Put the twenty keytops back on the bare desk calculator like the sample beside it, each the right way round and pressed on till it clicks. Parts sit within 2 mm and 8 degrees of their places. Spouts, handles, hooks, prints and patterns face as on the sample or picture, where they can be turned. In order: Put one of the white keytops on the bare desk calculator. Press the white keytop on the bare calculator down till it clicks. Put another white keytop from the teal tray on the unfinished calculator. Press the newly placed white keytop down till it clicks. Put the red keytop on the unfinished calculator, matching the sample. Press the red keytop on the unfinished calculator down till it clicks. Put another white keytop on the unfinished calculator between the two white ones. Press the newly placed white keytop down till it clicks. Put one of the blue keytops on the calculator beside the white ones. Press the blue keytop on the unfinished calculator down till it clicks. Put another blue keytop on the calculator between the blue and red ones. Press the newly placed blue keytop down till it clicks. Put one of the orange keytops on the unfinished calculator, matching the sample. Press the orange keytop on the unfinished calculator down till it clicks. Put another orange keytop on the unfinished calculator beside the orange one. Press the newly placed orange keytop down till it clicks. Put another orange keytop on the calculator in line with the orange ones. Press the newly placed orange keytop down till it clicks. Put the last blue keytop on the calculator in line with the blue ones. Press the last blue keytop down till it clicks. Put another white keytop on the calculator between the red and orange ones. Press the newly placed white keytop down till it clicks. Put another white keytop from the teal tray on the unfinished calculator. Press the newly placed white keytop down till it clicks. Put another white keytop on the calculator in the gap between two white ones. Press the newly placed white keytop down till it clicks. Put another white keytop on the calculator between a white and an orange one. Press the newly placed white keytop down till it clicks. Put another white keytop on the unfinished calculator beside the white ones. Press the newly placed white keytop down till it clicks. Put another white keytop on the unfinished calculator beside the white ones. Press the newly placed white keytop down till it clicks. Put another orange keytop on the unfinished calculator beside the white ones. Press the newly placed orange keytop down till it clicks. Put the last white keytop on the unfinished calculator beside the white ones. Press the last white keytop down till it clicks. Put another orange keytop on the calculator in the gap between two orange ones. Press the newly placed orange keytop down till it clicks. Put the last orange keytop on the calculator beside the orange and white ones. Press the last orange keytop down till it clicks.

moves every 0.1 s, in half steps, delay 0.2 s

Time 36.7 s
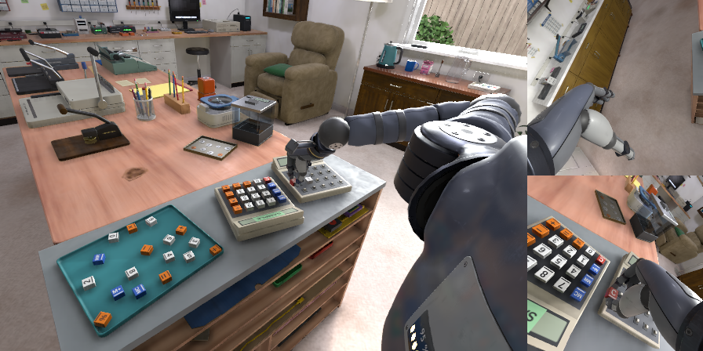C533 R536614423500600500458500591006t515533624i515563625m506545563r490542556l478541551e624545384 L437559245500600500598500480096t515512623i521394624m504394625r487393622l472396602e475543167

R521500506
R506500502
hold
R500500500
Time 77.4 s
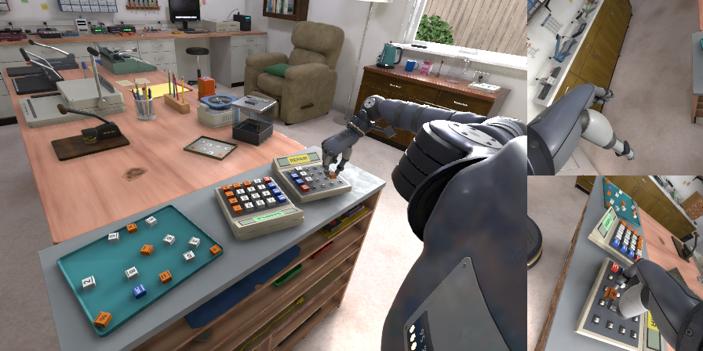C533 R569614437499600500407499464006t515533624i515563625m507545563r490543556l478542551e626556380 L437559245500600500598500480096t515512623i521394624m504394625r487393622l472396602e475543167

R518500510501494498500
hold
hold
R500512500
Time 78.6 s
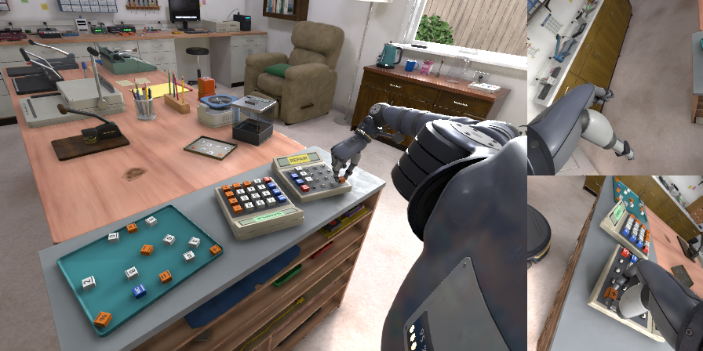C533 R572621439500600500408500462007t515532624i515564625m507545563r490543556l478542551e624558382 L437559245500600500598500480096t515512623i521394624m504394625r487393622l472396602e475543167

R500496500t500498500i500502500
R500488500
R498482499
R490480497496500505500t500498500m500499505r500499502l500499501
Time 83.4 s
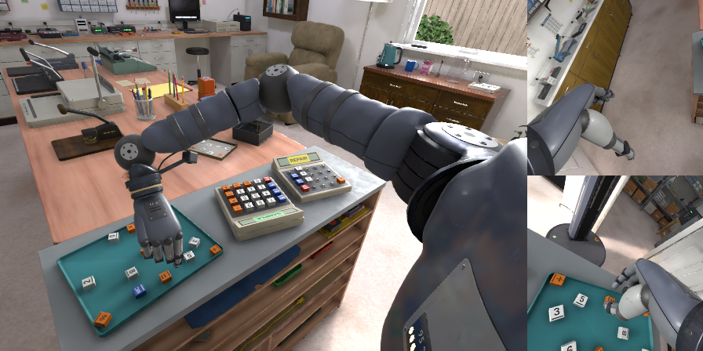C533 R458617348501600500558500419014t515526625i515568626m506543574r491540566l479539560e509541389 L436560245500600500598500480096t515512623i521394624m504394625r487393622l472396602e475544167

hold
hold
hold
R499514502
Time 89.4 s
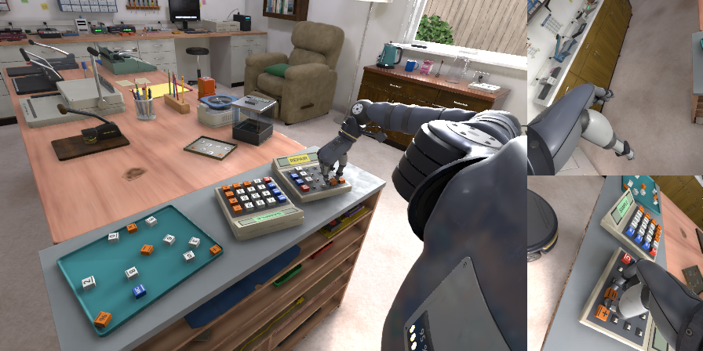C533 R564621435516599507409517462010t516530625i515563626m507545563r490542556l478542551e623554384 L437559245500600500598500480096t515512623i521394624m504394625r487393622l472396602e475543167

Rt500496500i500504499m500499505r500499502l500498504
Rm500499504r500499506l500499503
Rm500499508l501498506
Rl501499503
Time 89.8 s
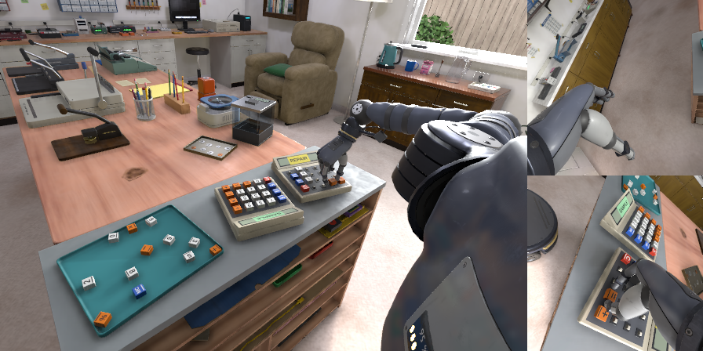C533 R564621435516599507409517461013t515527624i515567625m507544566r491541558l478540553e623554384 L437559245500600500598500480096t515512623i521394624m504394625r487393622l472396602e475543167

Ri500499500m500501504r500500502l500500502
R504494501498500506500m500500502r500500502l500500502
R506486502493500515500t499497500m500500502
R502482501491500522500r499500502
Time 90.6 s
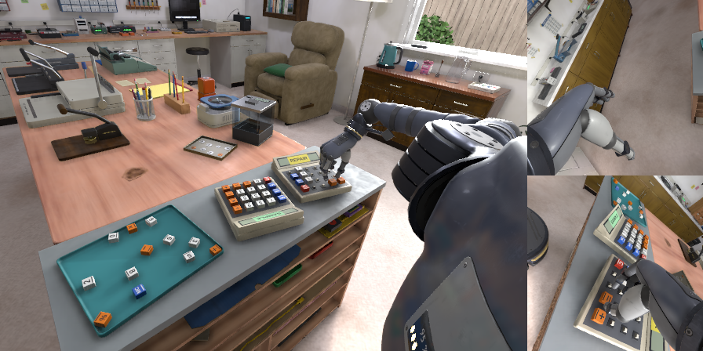C533 R562617435497600499408497461018t515523624i515569625m506543574r490541565l478539559e624559382 L437559245500600500598500480096t515512623i521394624m504394625r487393622l472396602e475543167

R480498492495500509500
R489506495i500501500
R494516498499500502500
R498524499
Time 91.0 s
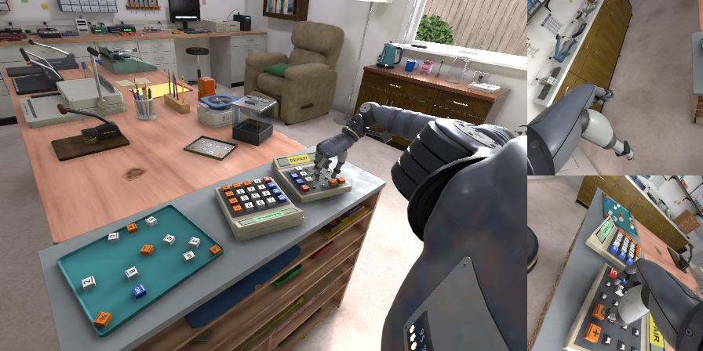C533 R557617433489599495409488461030t515515624i515578625m506543574r490541566l478540559e623561382 L437559245500600500598500480096t515512623i521394624m504394625r487393622l472396602e475543167

R500532500
R502540501
R503542503
R503534503t501502501
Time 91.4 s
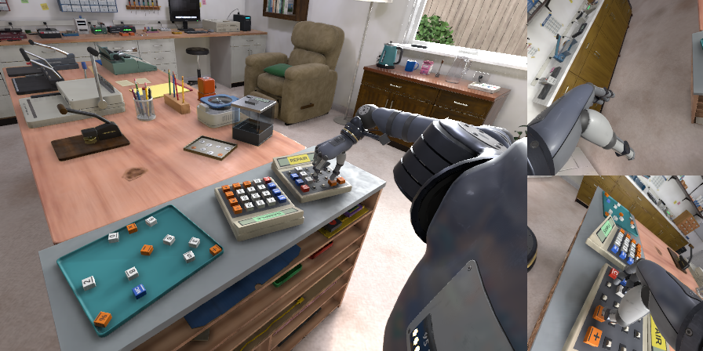C533 R557618433490599497408490461032t514514623i515578625m506543574r490541566l478540559e622561382 L437559244500600501598500480096t515512623i521394624m504394625r487393622l472396602e475543167

R503518503
R501502503498500499500t501508501i500492500
R498486499504500487500t500511501i500489500
R489476495507506485500t500504500i500495500r500500499
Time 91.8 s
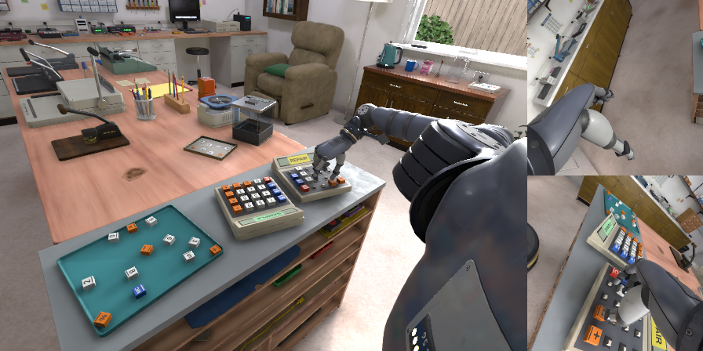C533 R557618433494600497408494461026t515518624i515575626m506543574r490541566l478540559e623560382 L437560245500600500598500480096t515512623i521394624m504394625r487393622l472396602e475544167

R474474488504514493500t501509498i501491498m501500497r500500497l501500498
R464486482501520498500t500502500i500497500m501500500r500499500l501500500
R453496481500520500500t500502500i500497500r500500501e504502495
R448500480499520502500t500505499i500494499m500500499r500500499l500500499
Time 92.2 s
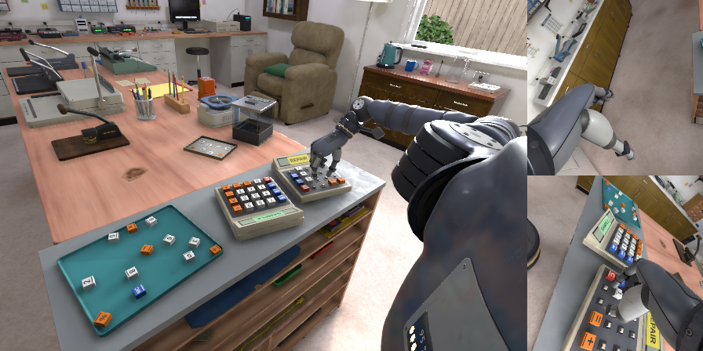C533 R551614430501600500404501471014t515526624i516567625m507543573r490540565l479539559e624556382 L437559245500600500598500480096t515512623i521394624m504394625r487393622l472396602e475543167

R446500477499520502500t500501500i499500500m499500501r500500501l500500501
R436500470500522500500t500503499i500497499r501500500l500499500
R416500459500530500500t500498501i500504501r500500501l500500501
R402500451500536500500
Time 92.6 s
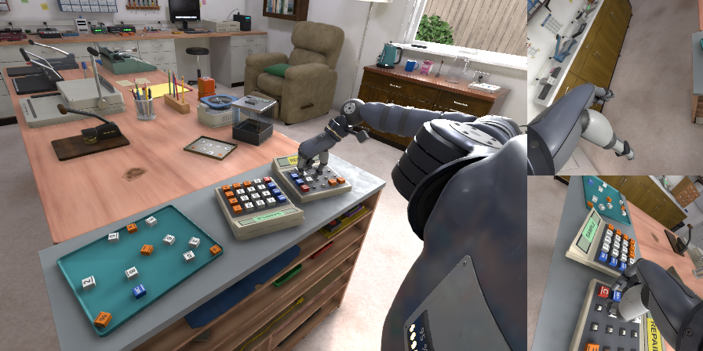C533 R540614426500600500401500485011t515528624i515565625m506543574r490540566l479539559e623555383 L437559245500600500598500480096t515512623i521394624m504394625r487393622l472396602e475543167

R401500448500538500500e471470533
R402500445500538500500e458476540
R404500443499538502500e449484543
R407500442499538502500e438498546
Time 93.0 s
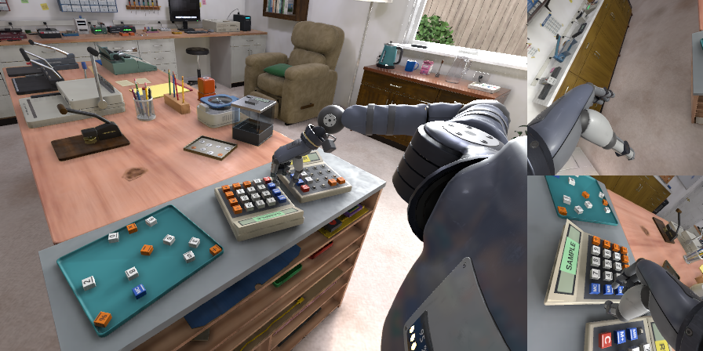C533 R519614415501600500401501512014t515526624i516567625m506543574r490540566l478539559e616549390 L437559245500600500598500480096t515512623i521394624m504394625r487393622l472396602e475543167

R409500441500538500500
R412498439502540501500
R414498440501540503500
R416498439501540503500
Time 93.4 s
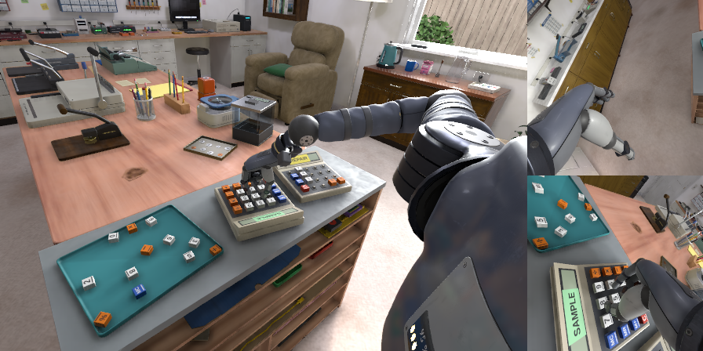C533 R499614402501600500408501538014t515526624i516567625m506543574r490540566l478539559e600549401 L437559245500600500598500480096t515512623i521394624m504394625r487393622l472396602e475543167

R419498435499538502500
R423500432500538500500
R425502431500540500500
R426500429500540500500e337474494
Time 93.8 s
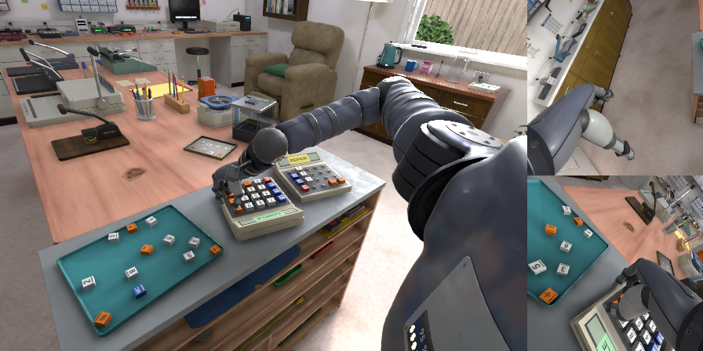C533 R479614386500600500424500565014t515526624i516567625m506543574r490540566l478539559e570545409 L437559245500600500598500480096t515512623i521394624m504394625r487393622l472396602e475543167

R429498426500538500500e338474475
R431498424500538500500
R432500421500538500500
R435500419500536500500
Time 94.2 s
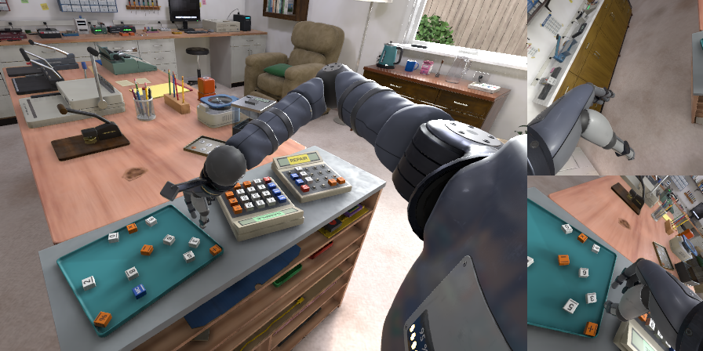C533 R466614372500600500443500582014t515526624i516567625m506543574r490540566l478539559e536540405 L437559245500600500598500480096t515512623i521394624m504394625r487393622l472396602e475543167

R439500418500536500500e382506428
R442500417499538502500e393508421
R444500416499538502500e400510410
R447502413500536500500
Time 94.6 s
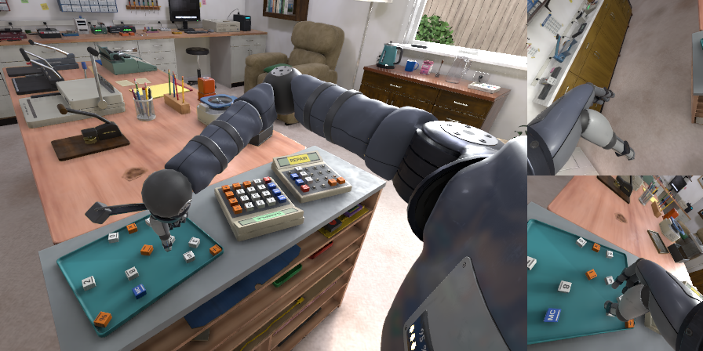C533 R452614355500600500469500595014t515526624i516567625m506543574r490540566l478539559e509542390 L437559245500600500598500480096t515512623i521394624m504394625r487393622l472396602e475543167

R448504411500536500500
R451508409500536500500
R455514409500536500500e438514389
R463516422500534500500e452502397
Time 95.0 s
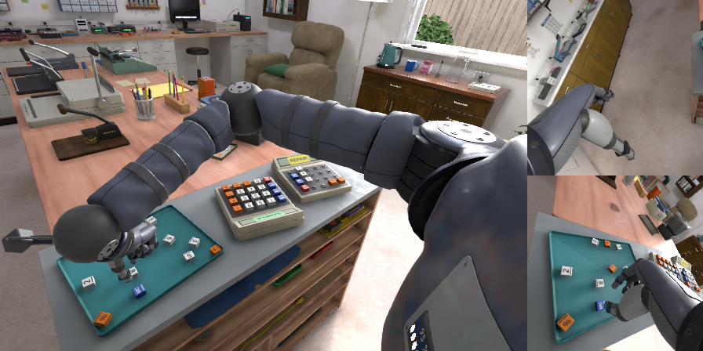C533 R441615336500600500496500600014t515526624i516567625m506543574r490540566l478539559e492546369 L437559245500600500598500480096t515512623i521394624m504394625r487393622l472396602e475543167

R475514446499528502500e471508426
R485512472499518502500e486510458
R494506492499508502500e495508484
Re499502497
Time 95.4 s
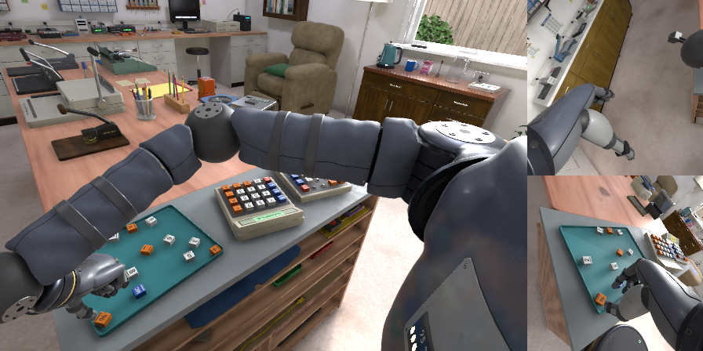C533 R435618323500600500517499599014t515526624i516567625m506543574r490540566l478539559e485548352 L437560245500600500598500480096t515512623i521394624m504394625r487393622l472396602e475543167

R502500501
hold
R500506500
R499518502
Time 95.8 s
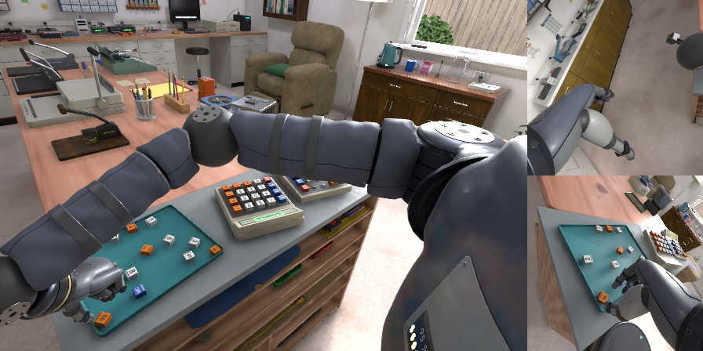C533 R435619323500600500518500598014t515526624i516567625m506543574r490540566l478539559e484548352 L437559245500600500598500480096t515512623i521394624m504394625r487393622l472396602e475543167

R499528502
R500530500
R500524500
R501516503
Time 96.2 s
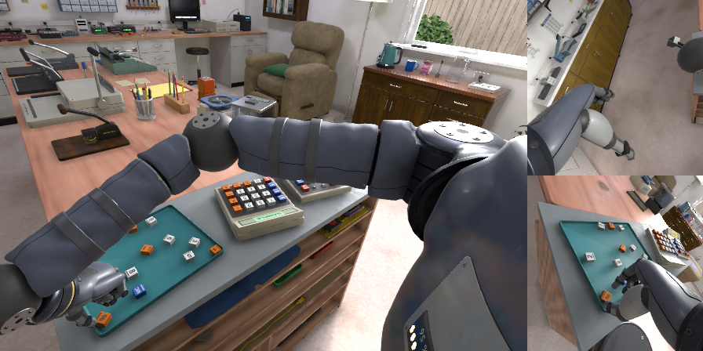C533 R435624323500600500518500598014t515526624i516567625m506543574r490540566l478539559e484551351 L437559245500600500598500480096t515512623i521394624m504394625r487393622l472396602e475543167

R501508509
R504504516
R504500520
R504500522
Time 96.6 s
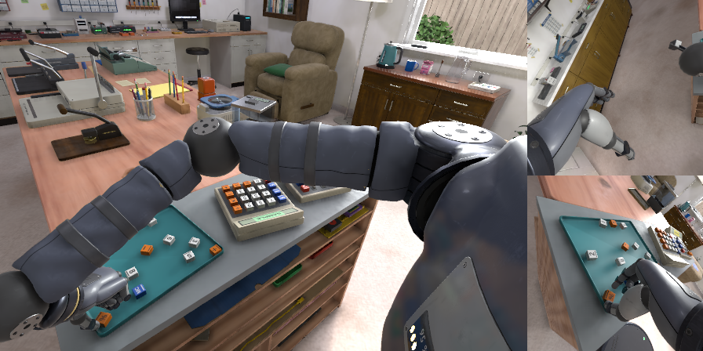C533 R435626325500600500517500598014t515526624i516567625m506543574r490540566l478539559e485552352 L437559245500600500598500480096t515512623i521394624m504394625r487393622l472396602e475543167

R502500515
R501502503
R499504496
R499508496
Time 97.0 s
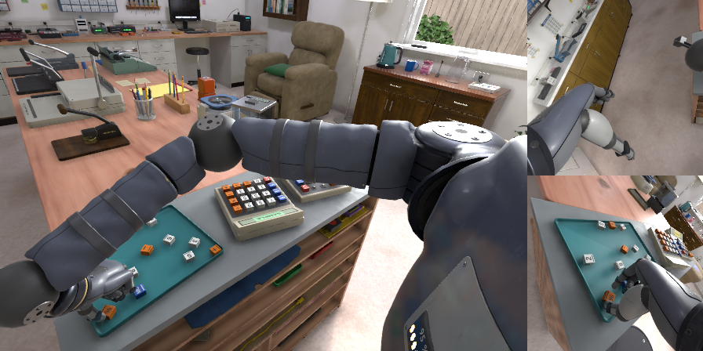C533 R436626328500600500517500598014t515526624i516567625m506543574r490540566l478539559e486552354 L437559245500600500598500480096t515512623i521394624m504394625r487393622l472396602e475543167

R501508498t500506500i500495500
R500506500
R500504500i500495500
Ri500497500
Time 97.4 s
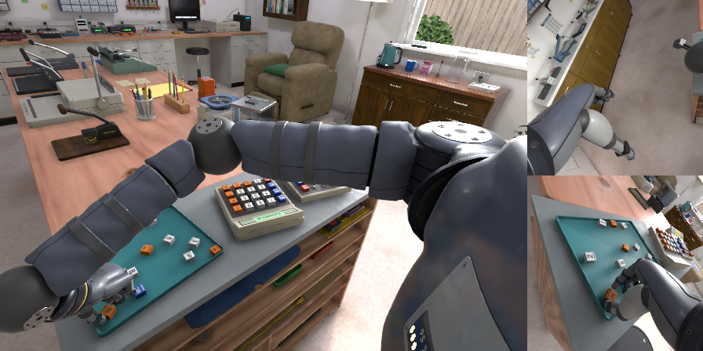C533 R435628327500600500518500598008t515530625i516564626m506543574r490540566l478539559e486553354 L437559245500600500598500480096t515512623i521394624m504394625r487393622l472396602e475543167

R501498498t500505498i500495498m500500499
R500496500t500510497i501489497m500500497r500500497l501500498
R500486500500496500500t501514496i502486495
R500472500500486500500m500500497r500500497l501500497e501474511
R504460508500478500500t502514496i502487496m500500497r500500497
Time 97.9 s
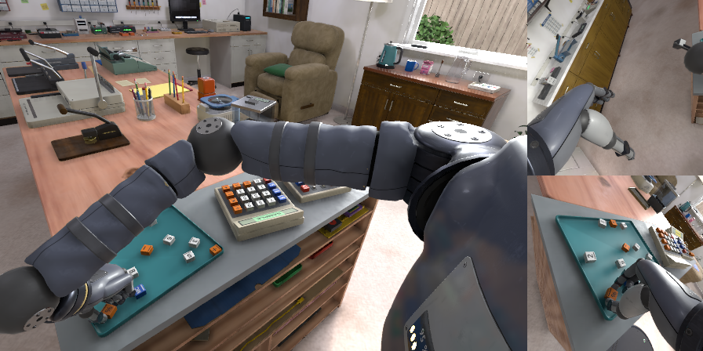C533 R436627327500600500517500599006t515531624i515562625m506543572r490540564l479539558e486553354 L437559245500600500598500480096t515512623i521394624m504394625r487393622l472396602e475543167

R511450520500470500500m500500497l500500498
R523452541500466500500m500500497r500500497l500500498
R538462566501466498500
R547478584499466497500m500500497r500501497l500501498e561464600
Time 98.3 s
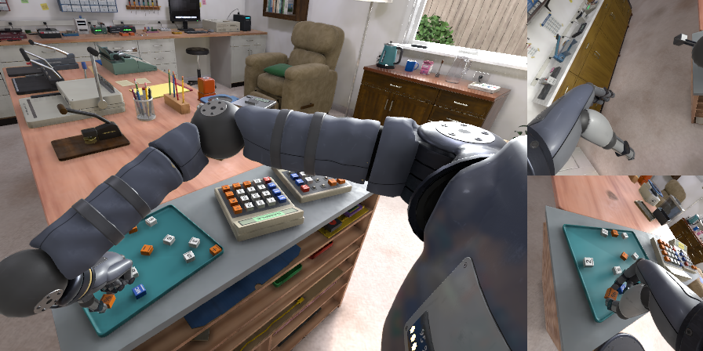C533 R438617331499600500495500600006t515532624i515562625m506543569r490540561l479540555e489544363 L437559245500600500598500480096t515512623i521394624m504394625r487393622l472396602e475543167

R553490585498464499500e572470600
R556498584500464500500m500500497r500501498l500501498e577478591
R557500580500466500500
R557500580500466500500t501514496m500501498r500501498l500501498
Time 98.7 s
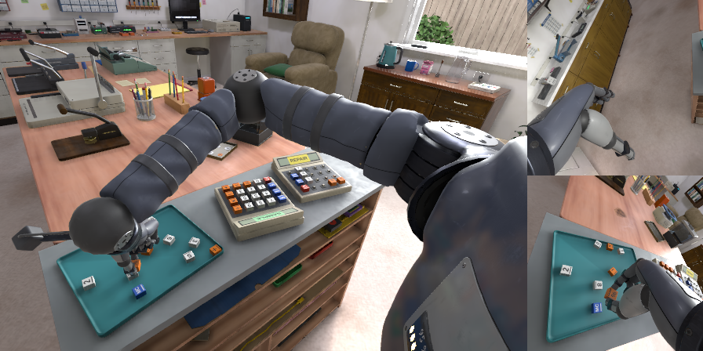C533 R448614347500600500472500596006t515532624i515562625m506544566r490541558l478541553e504538384 L437559245500600500598500480096t515512623i521394624m504394625r487393622l472396602e475543167

R559500579501466498500
R562500578501466498500
R565498574500464500500m500501499r499501499e628498560
R568500571499464502500e643508552
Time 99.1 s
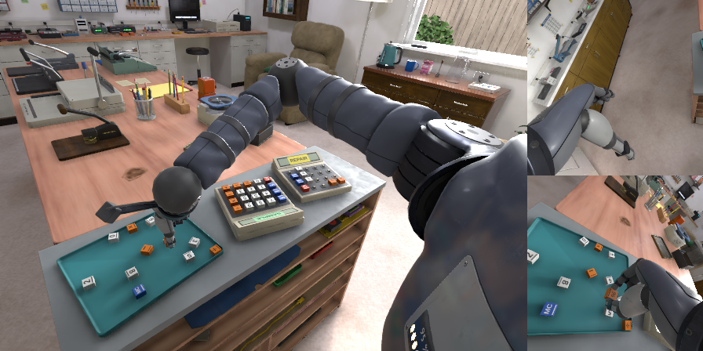C533 R460614364501600500449500586006t515532624i515562625m506544564r490542556l478542551e527537401 L437559245500600500598500480096t515512623i521394624m504394625r487393622l472396602e475543167

R571500570500466500500e655530541
R572500572500466500500
R572500571500466500500
R576500567500466500500
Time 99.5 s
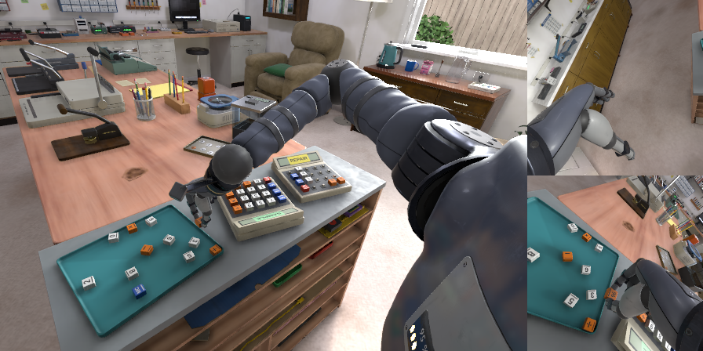C533 R475614380500600500428500569007t515532624i515562625m506545563r490542556l478542551e560542410 L437559245500600500598500480096t515512623i521394624m504394625r487393622l472396602e475543167

R577500568500464500500
R580500567500464500500
R583500563500464500500
R584502561500464500500e606512447
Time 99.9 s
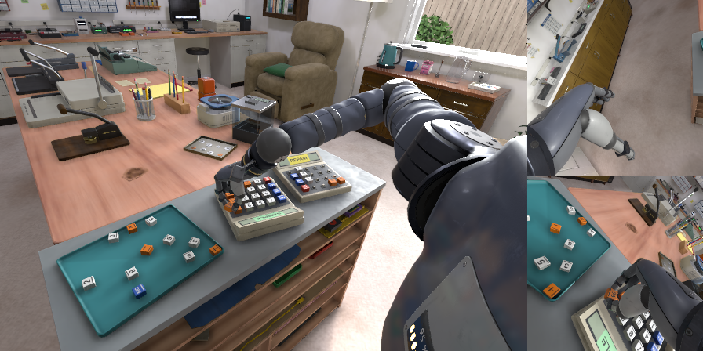C533 R491614394500600499412500548007t515532624i515562625m506545563r490542556l478542551e593549404 L437559245500600500598500480096t515512623i521394624m504394625r487393622l472396602e475543167

R584500559503464499500e591500449
R587500558502464501500e576494450
R589500557500464500500e562494454
R592500556501464498500e548508458
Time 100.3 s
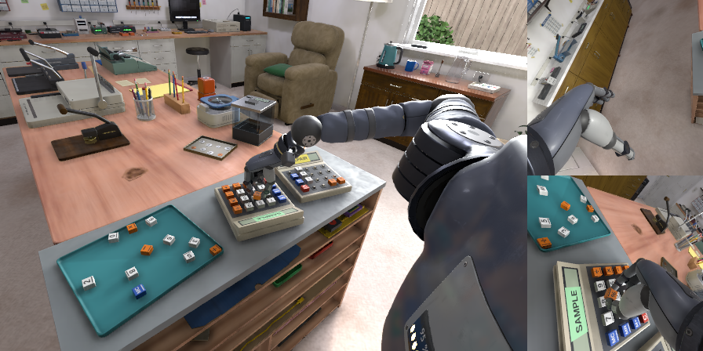C533 R512614409500600500402500520007t515532624i515562625m506545563r490542556l478542551e613550393 L437559245500600500598500480096t515512623i521394624m504394625r487393622l472396602e475543167

R592500554501464498500e538516464
R593500552500464500500e528524469
R594500548500462500500e520526475
R597500545500462500500e514520481
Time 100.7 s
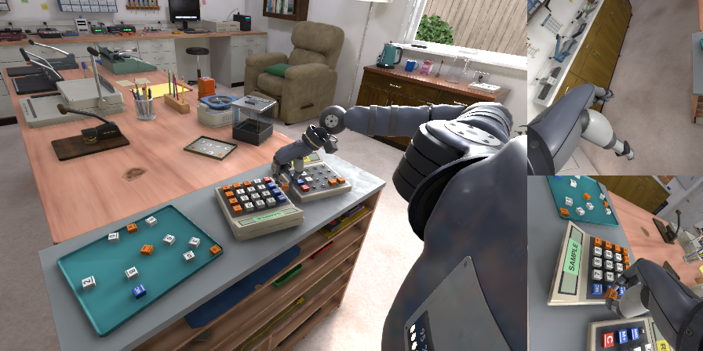C533 R532614421500600500400500495007t515532624i515562625m506545563r490542556l478542551e622553384 L437559245500600500598500480096t515512623i521394624m504394625r487393622l472396602e475543167

R601500546500464500500e507512490
R586500539500466500500e501510496
R559500527501472498500
R531500514501480498500
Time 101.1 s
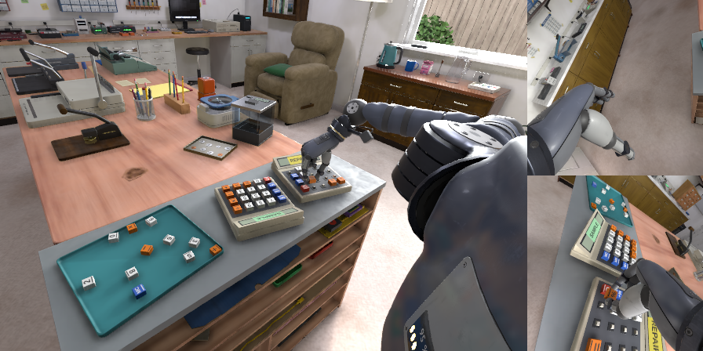C533 R553614430499600500405499469007t515532624i515562625m506545563r490542556l478542551e624557381 L437559245500600500598500480096t515512623i521394624m504394625r487393622l472396602e475543167

hold
R502500501
hold
hold
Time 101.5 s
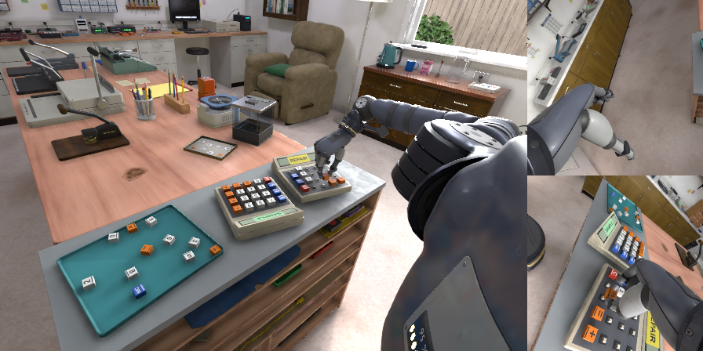C533 R557614432499600500408499461007t515532624i515562625m506545563r490542556l478542551e623557382 L437559245500600500598500480096t515512623i521394624m504394625r487393622l472396602e475543167

R496512499504500489500
R494522498508502480500
R494524498510502480500
R495520496507502483500
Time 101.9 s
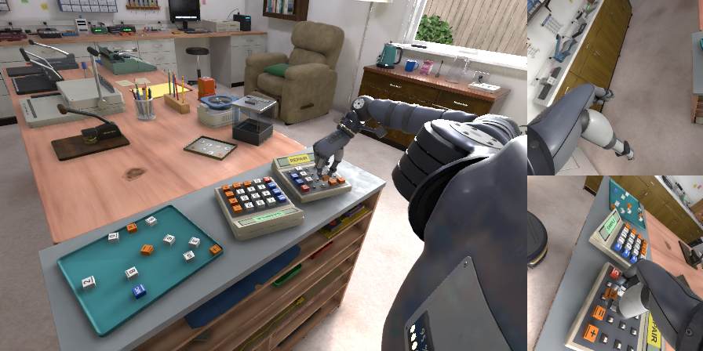C533 R557616432507600503408508461007t515532624i515562625m506545563r490542556l478542551e623555384 L437559245500600500598500480096t515512623i521394624m504394625r487393622l472396602e475543167

R499516497504500489500
R500512500t501510497i502490497r500501500
R499508502t500504499i500496499r500501500
R498504499t500499500i500501500r500499500
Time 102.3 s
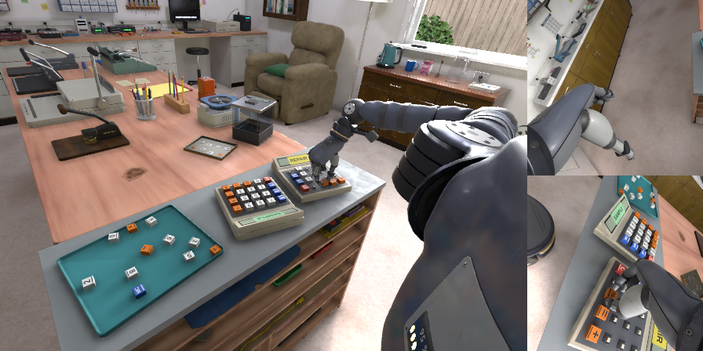C533 R556620432516599506409517462007t515532624i516562625m506545563r490543556l478542551e621553385 L437559245500600500598500480096t515512623i521394624m504394625r487393622l472396602e475543167

Rt500498500i500502500r500499500
R500496500501500503500t500497500i500503500
R502490501497500510500t500497500i500503500
R504484501492500519500m500500501
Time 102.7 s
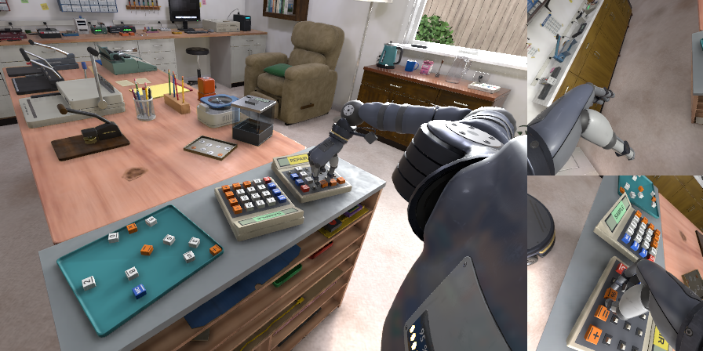C533 R556620432515599506409516462011t515529624i516565625m506545563r490542556l478542551e621553385 L437559245500600500598500480096t515512623i521394624m504394625r487393622l472396602e475543167

R496484501490500524500m500498503r500500503l501498502
R487488500490500524500t500496500i499503500m500500506r500499503l501497503
R476490495489500522500t500488500i499511500m500499507r500499507l500498505
R474492490490500518500i500511500l500499503
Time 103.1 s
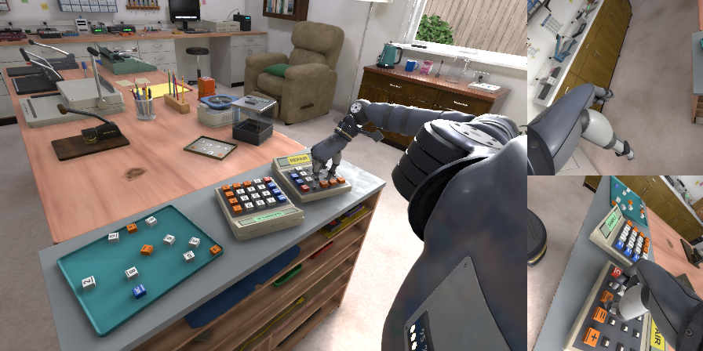C533 R555617432499600500408499462014t515527624i515567626m506544566r490541558l479540553e623557383 L437559245500600500598500480096t515512623i521394624m504394625r487393622l472396602e475543167

R478494491494500513500m500500502l500500502
R483500493498500508500m500500504r500500502l501500502
R491512495r500500502
R499522497r500500502
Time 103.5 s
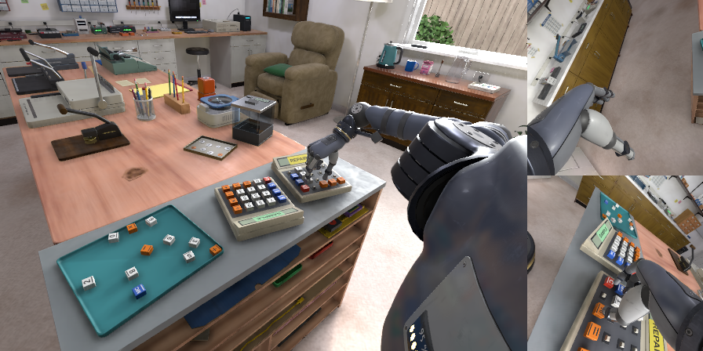C533 R549616430489599495408488462030t515516624i515578626m506544572r490541564l478539557e622560383 L437559245500600500598500480096t515512623i521394624m504394625r487393622l472396602e475543167

R502528501r500500502l500500502
R502536501
R501540503
hold
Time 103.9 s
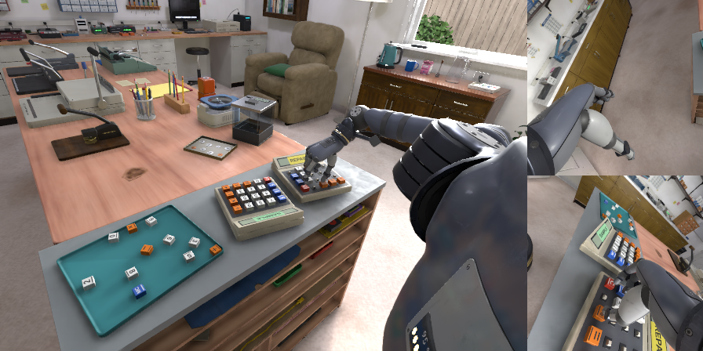C533 R549618429489599496408489462031t514516623i515578626m506544574r490541566l478539559e621561383 L437559244500600500598500480096t515512623i521394624m504394625r487393622l472396602e475543167

R503524503t501500502
R503508503497500501500t501503502i500496500
R499492502502502492500t501510501i500489500
R495480496507500483500t500503500i500495500
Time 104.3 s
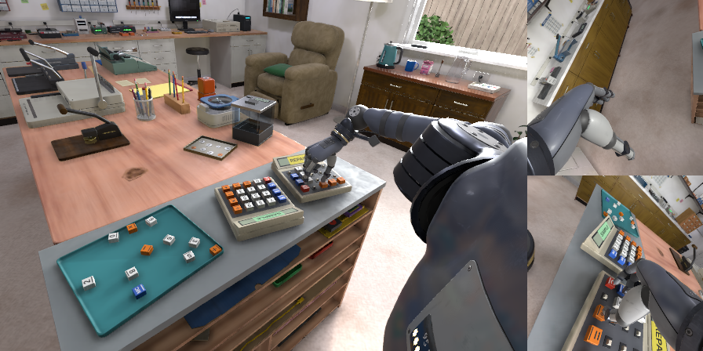C533 R549618430492600497408491462029t515517624i515578626m506544574r490541566l478539559e621560384 L437560244500600500598500480096t515512623i521394624m504394625r487393622l472396602e475543167

R485474487506490487500t500509498i501490498m500500498r500500498l501501498
R476480476501480496500t501514497i502486497m500500497r500500497
R456492459500470500500t500503500i500497500m500500501r500499500l500500501
R436500444500464500500t499497501i499503501m500500502r500500502
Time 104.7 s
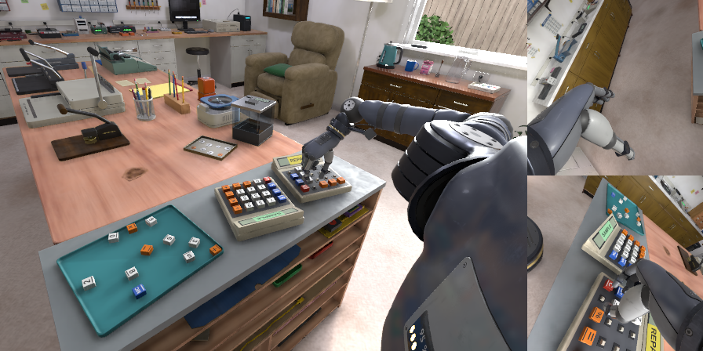C533 R545614426500600500412500453008t516530623i517562624m506544572r490541564l479540557e620555386 L437559245500600500598500480096t515512623i521394624m504394625r487393622l472396602e475543167

R426500435500462500500t499500500i499499500m500500501r500500501l500500501e460500534
R425500431498462499500t499498501i499502501m500500501r500500501l500500501e456502535
R425500431497462501500t500504499i500496499m500500499r500500499l501500499
R426500433499462502500t500498501i499503501m500500501r500500501l501500500
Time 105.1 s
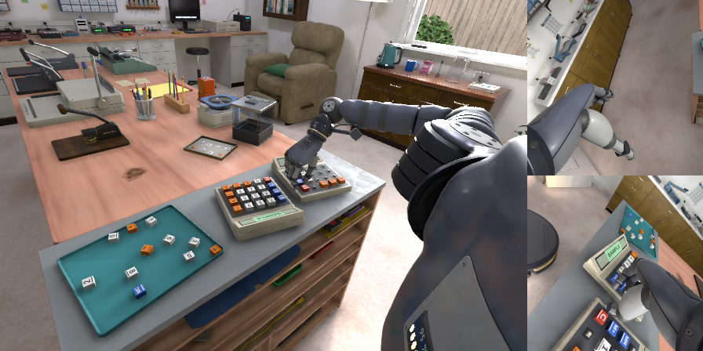C533 R531614414501600500426501432011t515528624i516564625m506544574r490540566l478539559e612555393 L437559245500600500598500480096t515512623i521394624m504394625r487393622l472396602e475543167

R426500433500462500500
R424500433500462500500
R424500433499462502500i500501500
R426500433499462502500
